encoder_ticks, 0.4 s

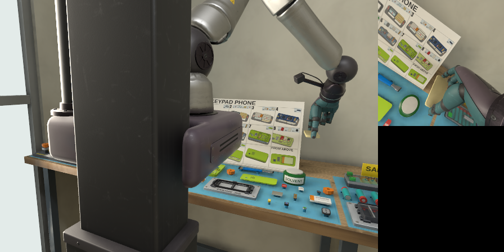R joints 19 48 -28 91 -100 -49 83, 557 -249 975, 0 14 -99, 100 9 1, 61, tips 15 -5 125, 15 97 126, 6 45 63, -10 42 56, -22 41 51. Torso joints 765. Base. Camera -367 -220 1130, 89 43 -17, 43 -90 2
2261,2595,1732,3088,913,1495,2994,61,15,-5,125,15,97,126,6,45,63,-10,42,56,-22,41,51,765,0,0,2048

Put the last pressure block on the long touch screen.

2203,2442,1750,3380,1024,1583,2822,45,15,18,128,16,73,127,6,44,63,-10,41,57,-21,40,52,765,0,0,2048
